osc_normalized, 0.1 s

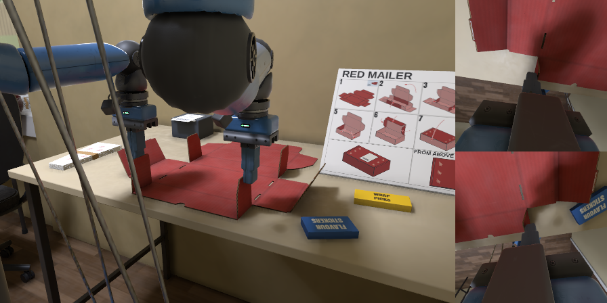R 349 -146 80, 0 -1 -100, -1 -100 1, 0. L 349 145 79, 0 1 -100, -1 -100 -1, 0. Base. Camera -215 -384 325, 85 44 -30, 46 -89 0

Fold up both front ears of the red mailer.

[0.000, 0.076, -0.025, 0.000, 0.000, 0.000, 1.00, 0.000, -0.076, -0.027, 0.000, 0.000, 0.000, 1.00, 0.000, 0.000, 0.000]
